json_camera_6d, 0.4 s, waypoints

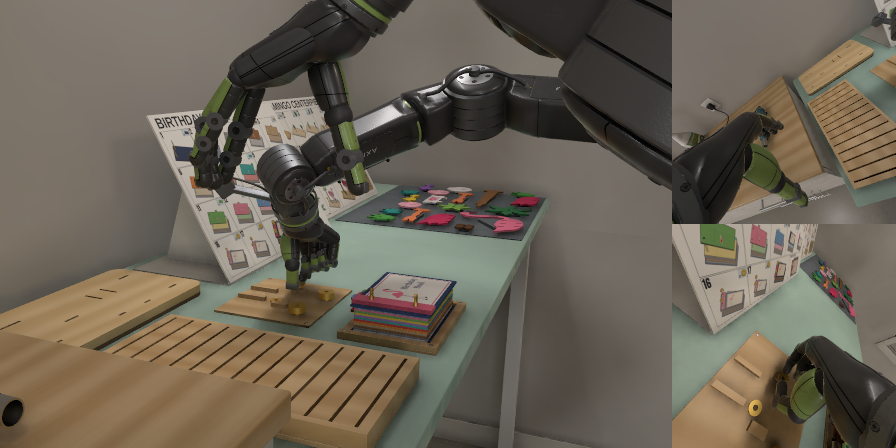R -55 100 1081, -2 97 23, 29 -21 93, 4, tips 18 32 107, 18 58 107, 7 44 70, -10 41 62, -21 40 56. L -40 -39 564, -2 97 23, 96 8 -27, 96, tips 15 12 123, 21 -106 124, 4 -106 125, -13 -107 122, -28 -104 102. Base. Camera 331, 2 -97 -23
{"right": {"position": [-0.055, 0.100, 1.081], "rotation": [-0.957, -0.085, 0.278, 0.290, -0.211, 0.933], "gripper": 0.004, "thumb": [0.018, 0.032, 0.107], "index": [0.018, 0.058, 0.107], "middle": [0.007, 0.044, 0.070], "ring": [-0.010, 0.041, 0.062], "little": [-0.021, 0.040, 0.056]}, "left": {"position": [-0.040, -0.039, 0.564], "rotation": [0.286, -0.215, 0.934, 0.958, 0.081, -0.275], "gripper": 0.096, "thumb": [0.015, 0.012, 0.123], "index": [0.021, -0.106, 0.124], "middle": [0.004, -0.106, 0.125], "ring": [-0.013, -0.107, 0.122], "little": [-0.028, -0.104, 0.102]}, "base": [0.000, 0.000, 0.000]}

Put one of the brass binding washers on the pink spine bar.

{"right": {"position": [-0.043, 0.059, 1.055], "rotation": [-0.964, -0.079, 0.255, 0.267, -0.214, 0.940], "gripper": 0.000, "thumb": [0.018, 0.036, 0.105], "index": [0.019, 0.054, 0.106], "middle": [0.007, 0.044, 0.066], "ring": [-0.010, 0.041, 0.059], "little": [-0.021, 0.040, 0.054]}, "left": {"position": [-0.040, -0.039, 0.563], "rotation": [0.286, -0.214, 0.934, 0.958, 0.082, -0.274], "gripper": 0.096, "thumb": [0.015, 0.012, 0.123], "index": [0.021, -0.106, 0.124], "middle": [0.004, -0.106, 0.125], "ring": [-0.013, -0.107, 0.122], "little": [-0.028, -0.104, 0.102]}, "base": [0.000, 0.000, 0.000]}
